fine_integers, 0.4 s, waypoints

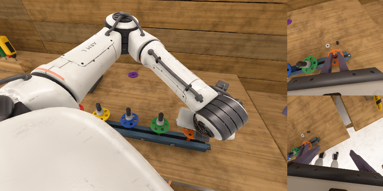R 503 -70 293, 0 0 -100, 0 -100 0, 128. L 443 155 116, 47 27 -84, 49 -87 0, 22. Base. Head 49 42. Camera 125 63 515, 49 56 -67, 75 -66 0
50349,-6983,29274,-31411,1,-24,12800,44297,15477,11616,-27880,-7369,-8254,2161,0,0,0,8545,7326

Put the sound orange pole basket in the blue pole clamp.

50344,-6980,29272,-31411,0,-21,12800,44311,15478,11412,-27869,-7418,-8292,4358,0,-1,-4,8540,7325
